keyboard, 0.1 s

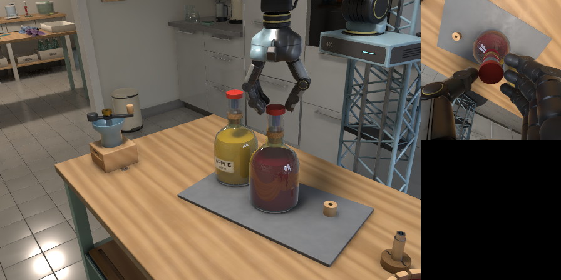R 143 305 875, 1 100 1, -95 1 31, 44, tips 0 -34 176, 30 30 178, 0 33 178, -30 30 178. Camera 600, -2 42 91, 100 5 0

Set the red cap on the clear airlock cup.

> z4 thumb 0 -2 0 index 0 3 0 middle 0 1 0 ring 0 2 0
